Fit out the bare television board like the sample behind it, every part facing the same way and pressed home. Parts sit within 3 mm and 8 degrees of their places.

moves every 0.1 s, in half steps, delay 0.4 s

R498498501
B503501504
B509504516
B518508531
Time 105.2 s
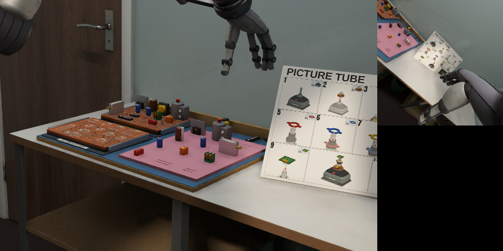C516 R524549516500600500570500571081t513490603i518589604m503590605r489590602e451474528

B527511545
B534514557
B538517565
B539518569
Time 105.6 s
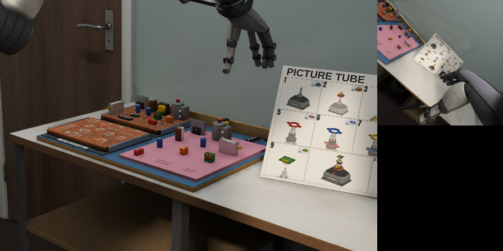C516 R525549522500600501568500573081t513490603i518589604m503590605r489590602e451474531

B539518569
B538518565
B534516558
B528512549
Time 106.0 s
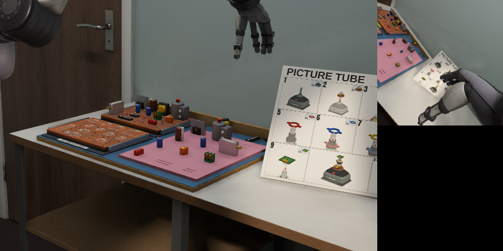C516 R531550567500600500554500584081t513490603i518589604m503590605r489590602e456474559

B520508536
B512505521
hold
hold
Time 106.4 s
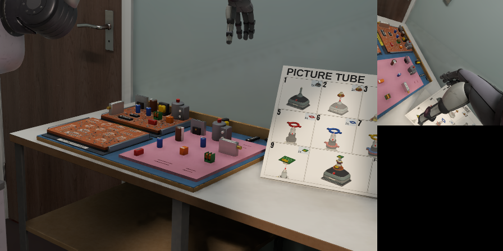C516 R527550614500600500536500593081t513490603i518589604m503590605r489590602e455474592

hold
hold
hold
hold
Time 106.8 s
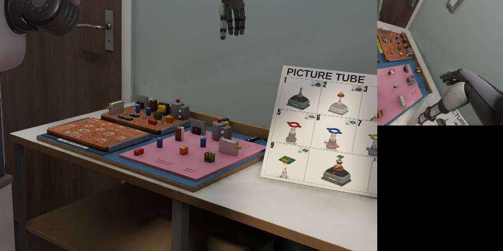C516 R524549626500600500531500595081t513490603i518589604m503590605r489590602e453474604

hold
hold
R497502499
R498512501e502514499
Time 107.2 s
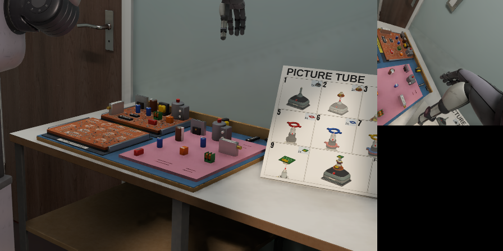C516 R525549626500600500531500595081t513490603i518589604m503590605r489590602e453474604

R498530501e502532499
R498546501e502546499
R497556499e504552500
R497556499e504552500
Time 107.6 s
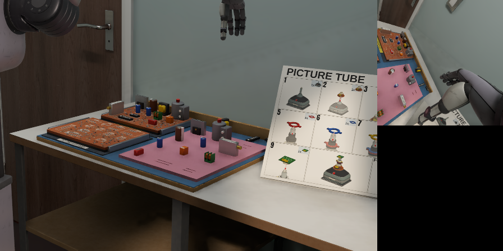C516 R524550626500600500531500595081t513490603i518589604m503590605r489590602e453474604

R497550499e502550499
R498536501e496548500
hold
hold
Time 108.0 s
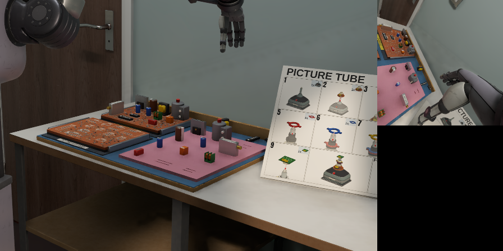C516 R525559626500600500531500595081t513490603i518589604m503590605r489590602e454481604

hold
hold
hold
hold
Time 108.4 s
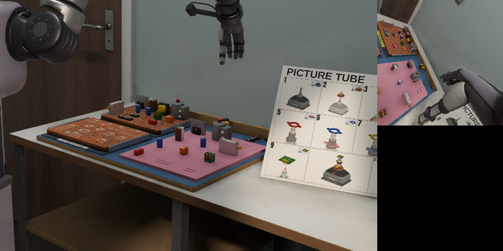C516 R525565626500600500531500595081t513490603i518589604m503590605r489590602e453489604

Rm500498500
Ri498500500m500484499r500491501
Ri496500500m500463488r500464495
Ri496500500m501453468r502446473
Ri497500500m502464463r502456456
Rm502483472
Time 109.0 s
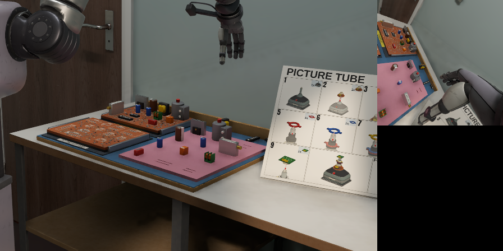C516 R525565626500600500531500595081t513490603i518589604m503588605r489590602e453489604

Rr501496480
Rm500498494r501498493
Rt500501500m500500496r500500495
R497492499500498500500t500509501i500492501
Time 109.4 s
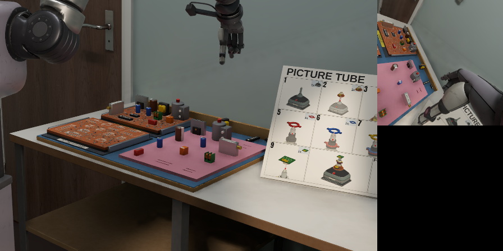C516 R525565626500600500531500595062t513490603i513589604m505539573r491534570e453489604

R497480499500496500500t500513501i500489501
R492474495500484500500t500515501i500486501
R488476491500468500500t500513500i500487500
R485494483500450500500i500492500
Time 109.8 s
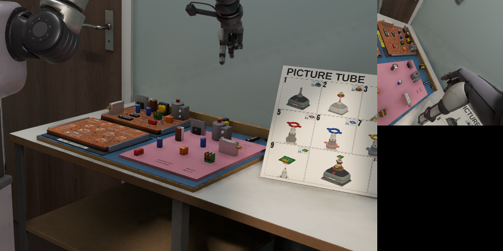C516 R525565626500600500531500595060t513490603i513589604m505536563r492533557e453489604

R483512480500434500500t501517499i501483499m500500498r500500499e539516484
R481534476500426500500t500504500i500497500m500500499r500501500e548526495
R479550475500424500500t501515498i501485498e552532497
R477568476500422500500t499497500i499503500m500500501r500500501e557536490
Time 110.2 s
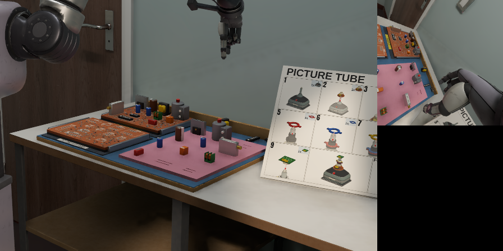C516 R523561624500600500519500598035t513507605i513572605m505537563r491534555e453488602

R479586475500422500500e561544490
R480610477500426500500i499507501e565556496
R481632479500434500500e570564493
R484644484500446500500
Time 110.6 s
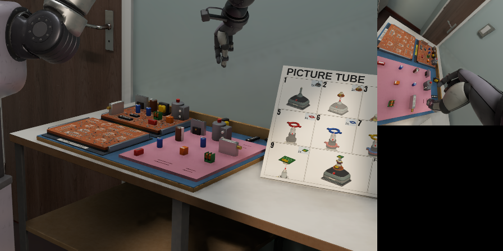C516 R521566621500600500479500598021t513516604i514563605m505537562r491534555e461492599

R487648487500458500500
R490640492500472500500
R492626495502484499500e547580500
R496596498502492499500e533566504
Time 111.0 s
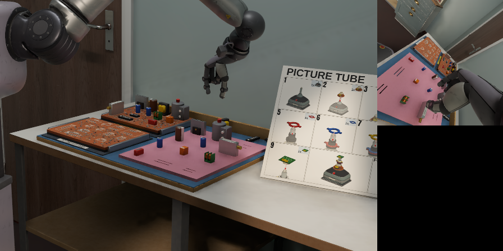C516 R517588616500600500434500575026t512513604i513566605m505537562r491534556e473501598

R497566499e522548501
R497536499
R497514499499500498500
hold
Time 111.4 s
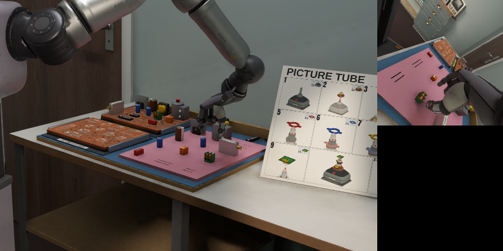C516 R516613615499600500422499563026t512513604i513566605m505537562r491534556e484516597

R498498501
hold
hold
hold
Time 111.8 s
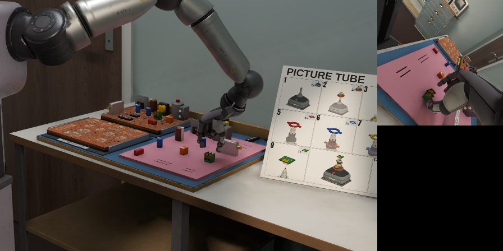C516 R516620615500600500422500562026t512513604i513566605m505537562r491534556e487522597

hold
R496496500
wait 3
R498508501
R499516503
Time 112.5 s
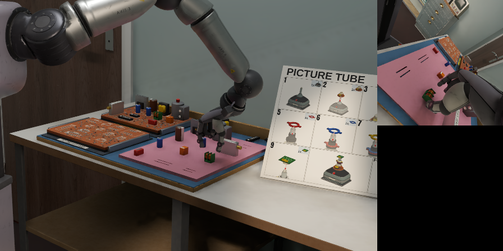C516 R515620615500600500422500562026t512513604i513566605m505537562r491534556e486522598

R499524503
R499524503
R499522503
R498516501
hold
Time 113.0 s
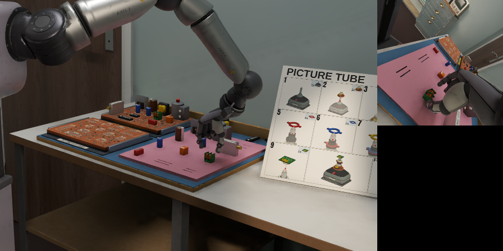C516 R515621615500600500422500562026t512513604i513566605m505537562r491534556e487523598

hold
hold
Rt500505500i500496500
Rt500506500i500495500
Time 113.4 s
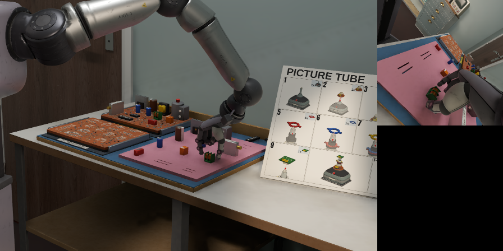C516 R516625615500600500422500562026t512513604i513566605m505537562r491534556e488526598

Ri500495500
Rt500504500i500495500
Rt500504500i500495500
Ri500495500
Rt500504500i500495500
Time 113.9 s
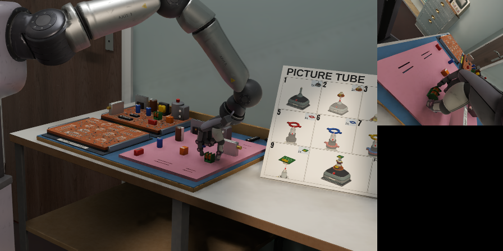C516 R516626615500600500422500562021t512516604i513563605m505537562r491534556e488526597

Rt500504500i500495500
Rt500504500i500494500
Rt500502500i500496499
Rt501508498i502491497m500500498r500500498
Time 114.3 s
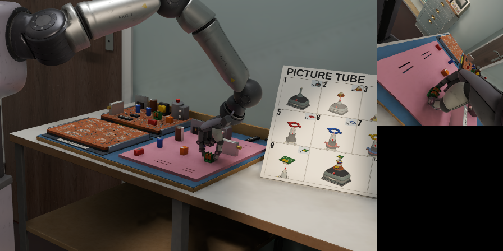C516 R516626615500600500422500562014t513521604i513557605m505537562r491534556e488526597

Rt502515495i503485494m500500497
Rt502517494i503484494r500500497
R498494501t502518494i502484494m500500497
R498488501m500500497r500500498
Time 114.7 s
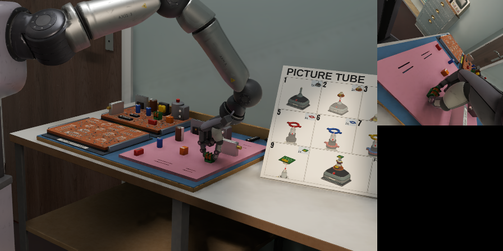C516 R516626615500600500422500562011t512522605i513554606m505537562r491534556e488526597

R498478501r500500498
R494468501m500500497r500500498
R471460515
R443456533m500500498r500500498e468444521
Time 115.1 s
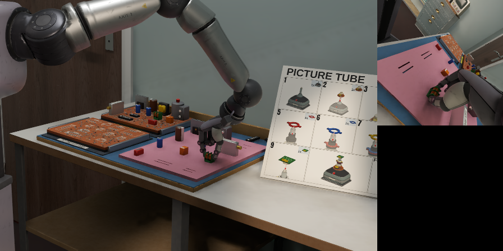C516 R516626615500600500422500562009t513524604i514553605m505537559r491534553e488526597

R408462557m500500498r500501498e457436530
R383472573e450436534
R370482579e450444534
R367488581501500502500m500501498r500501498e452454533
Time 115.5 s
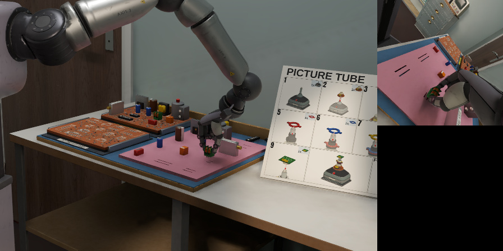C516 R514621616500600500422500562009t513524604i513553605m505537556r491534551e486522598

R365492582e456464531
R365496582e460472531
R365500582e464482533
R365504582e469490534
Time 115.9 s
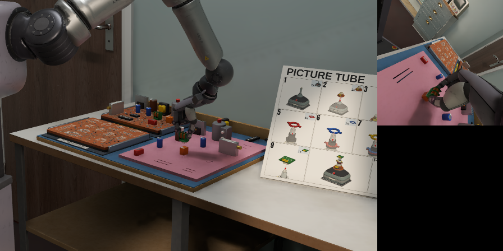C516 R496616628500600500422501562009t513524604i513553605m506537554r491535549e478510604

R364508580e473502537
R371514576e479512540
R397518561
R429520542
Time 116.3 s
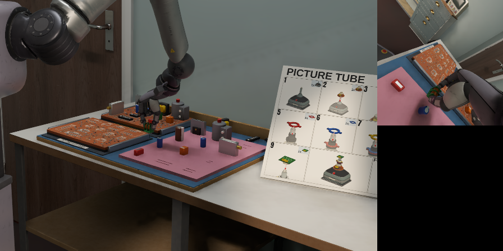C516 R475615641500600500422500562009t513524604i513553605m506538552r491536547e470504610

R462518522
R483512510
R493506504
hold
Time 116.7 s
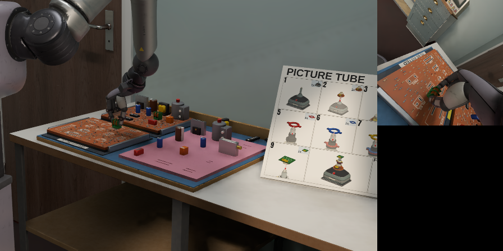C516 R449618657500600500422500562009t513524604i513553605m506538552r491536547e465506617

hold
hold
R498504501
R499508503499500498500
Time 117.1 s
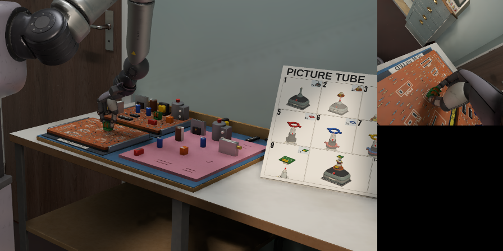C516 R444620660500600500422500562009t513524604i513553605m506538552r491536547e467509619

R499510503
R498510501
R497510499
R499508498
hold
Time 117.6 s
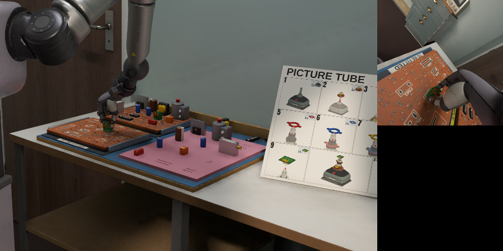C516 R444621660500600500422500562009t513524604i513553605m506538552r491536547e467509619

hold
R497502499t502521493i504479492m500500501
R498508501t504532485i507469483
R498514501t505538480i507464478
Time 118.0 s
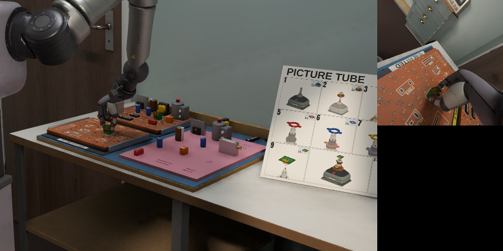C516 R444623660500600500422500562009t513524604i513553605m506538552r491536547e468511620

R499518498i506464477
R499520498r500501500
R500522500
R498524501t506537480
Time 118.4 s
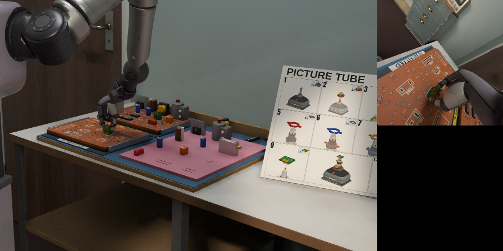C516 R444623661500600500422500562009t513524604i515552605m506538553r491536547e468512620

R500524500
R500526500
R502526499
R502526499
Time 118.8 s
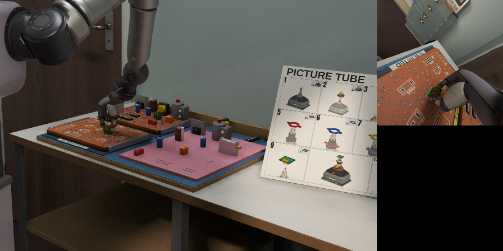C516 R444624660500600501422500562008t512525604i513552605m506538553r491536547e469513620

R502526499
R502528499
hold
hold
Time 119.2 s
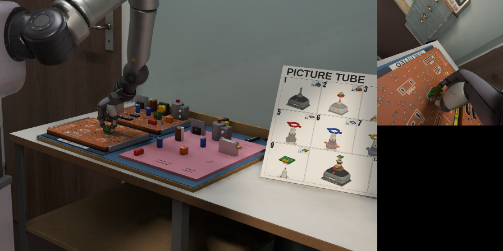C516 R444625660500600501422500562008t512524604i513551604m506538553r491536547e470513620

hold
R502510499t504530487i505472486
R503500498t501511497i501490497
R502496499t500499500i500501500
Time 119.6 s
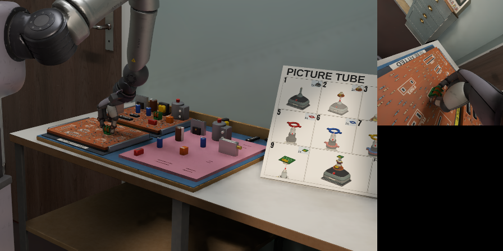C516 R444625660500600501422500562008t511524604i513551604m506538553r491536547e470514620

R504490500t500498500i500501500
R511460503499506498500t500496500i500502500
R525430506501516497500t500496500i500502500
R554424512504540495500t501495500i500504499m500499504r500499503e485440451
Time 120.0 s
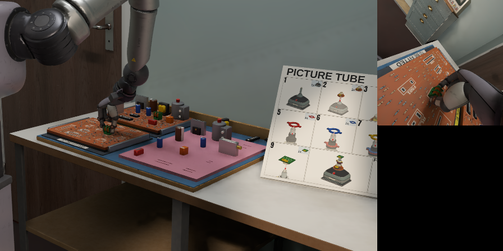C516 R444625660500600500422500562009t511524604i513553605m506538553r491536547e470513620

R582440517506560494500i500504500m500500505r500499504
R597464522505570492500m500500505r500499504
R594482521505566492500m500500505r500499504e566520419
R576492518503554494500r500499504e585548408
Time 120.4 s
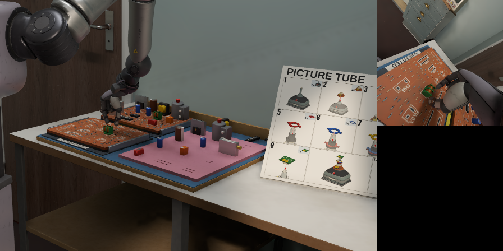C516 R448617661501600500426501567015t511520604i513557605m506538553r491536547e467508618

R561496513501544495500m500499503e592572400
R564496514499546494500r500499502e583588405
R577496520500554493500e566590424
R593498524501566490500e544576453
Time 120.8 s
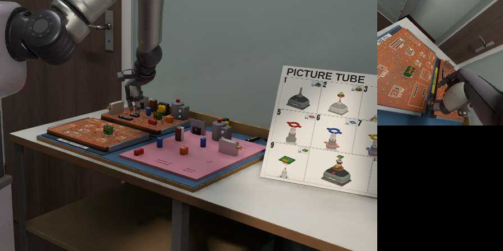C516 R464611665506600502459500591019t512517604i513561605m506537560r491535552e472504606

R606500526500574488500e527556482
R611504527500580488500
R612508529498580489500
R604512527498574489500
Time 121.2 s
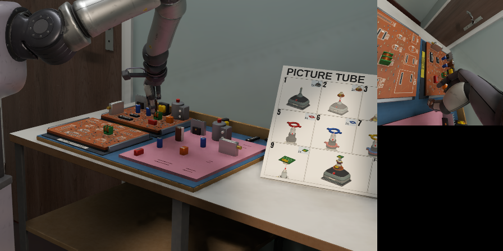C516 R477610668509600500488502599019t512517604i513561605m506537562r492534555e486518589

R589516524497564490500
R564518518496546493500
R539520512497530495500
hold
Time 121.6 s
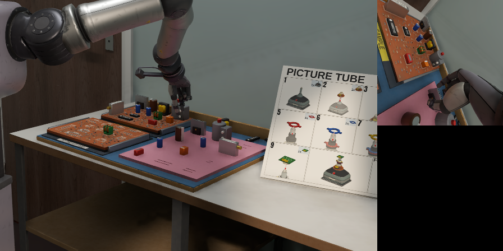C516 R498612672514599493537502593019t512517604i513561605m506537562r492534555e489525590

R505506501
hold
hold
hold
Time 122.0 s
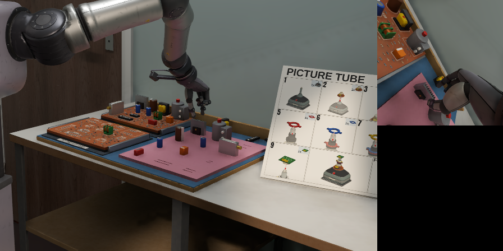C516 R509615675515598486561502579019t512517604i513561605m506537562r492534555e487527600

R496508500502502499500
R494518501
R492526502501502497500
R494528501
R496524500
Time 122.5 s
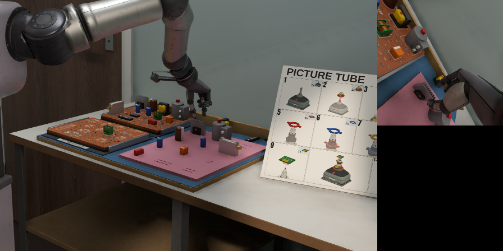C516 R510616675515598486562502579019t512517604i513561605m506537562r492534555e487527602

R497518499
hold
hold
hold
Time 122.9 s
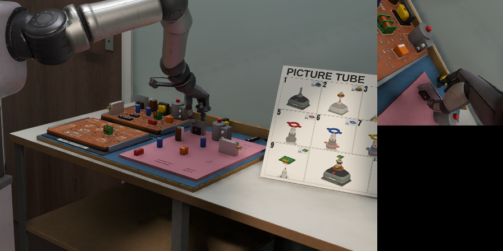C516 R509621676516598487563500578019t512517604i513561605m506537562r492534555e487529604

Rt501503501i500496500
Rt501504501i500495500
hold
Rt500505500i500495500
Rt500505500i500495500
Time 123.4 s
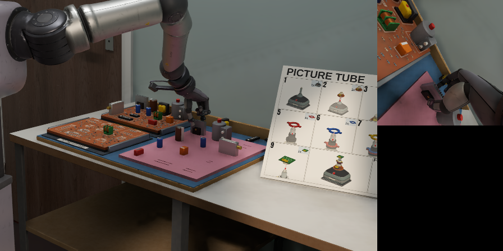C516 R509622676516598487563500578019t512517604i513561605m506537562r492534555e487530605

Rt500505500i500495500
Rt499505500i500495500
Rt500505500i501495500
Rt500505500i501495500
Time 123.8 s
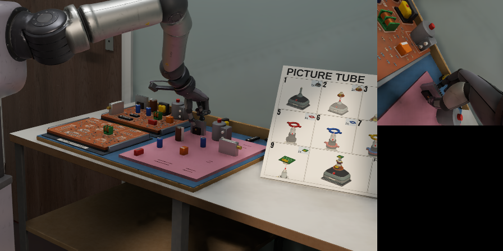C516 R509622676516598487563500578011t513522605i513555605m506537562r492534555e487530605

Rt500505500i501494500
Rt500501499i500498499
Rt500509497i501490496m500500499
Rt502517493i503483492m500500497r500500498
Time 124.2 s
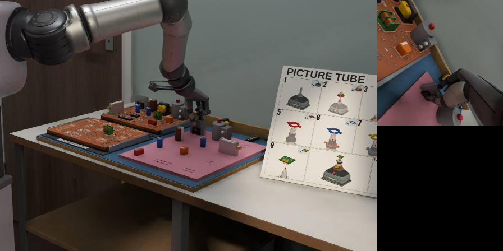C516 R509622676516598487563500578003t513528605i513549606m506537562r492534555e487530605

Rt503523490i504478489
Rm500500497r500500497
R497494499m500500497
R497488499r500500498
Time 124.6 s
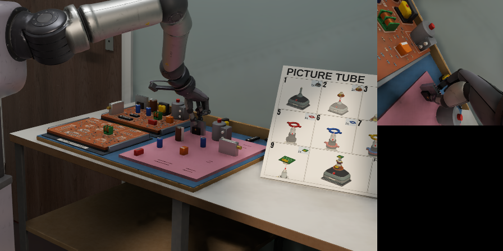C516 R509622676516598487563500578001t513529605i513548606m506537562r492534555e487530605

R497476499m500500497r500500498
R493468500e503490485
R471460506m500500498r500500498
R438456513m500500498r500501498
